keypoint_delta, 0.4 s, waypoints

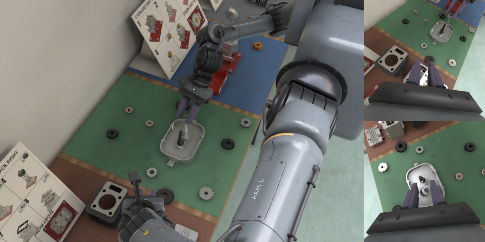R 25 947 766, -35 83 -44, -79 0 61, 32. L -80 886 447, -1 71 71, 100 0 1, 22. Base. Camera 1068, 1 78 62, 100 -1 0

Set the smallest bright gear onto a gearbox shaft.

R498527499493499505508499493 L500500500
